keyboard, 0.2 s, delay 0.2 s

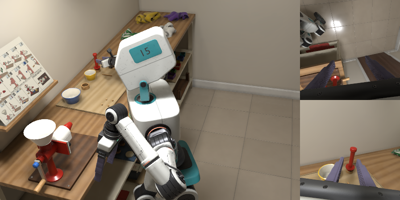R -428 1119 2172, -60 27 75, 78 0 62, 42. L -239 945 934, -30 95 -5, -31 -15 -94, 102. Base. Camera 1264, -4 56 82, 100 7 0

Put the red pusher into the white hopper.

R> a7 f3 w9
